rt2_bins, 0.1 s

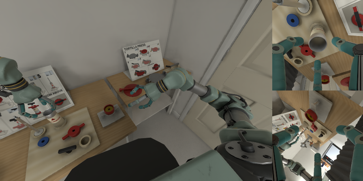R 423 -141 169, 25 73 -64, -95 7 -29, 90, tips 0 -53 147, 46 26 147, -46 26 147. L 544 308 161, 0 0 -100, 97 24 0, 69, tips 0 43 147, 37 -21 146, -37 -21 146. Base. Camera 103 -29 575, 68 -25 -69, -35 -94 0

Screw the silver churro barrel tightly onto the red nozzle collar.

0 130 128 129 128 124 127 94 128 128 128 128 128 128 128 128 128 128 128 128 128 128 128 130 128 128 128 128 128 128 128 128 128 128 128 128
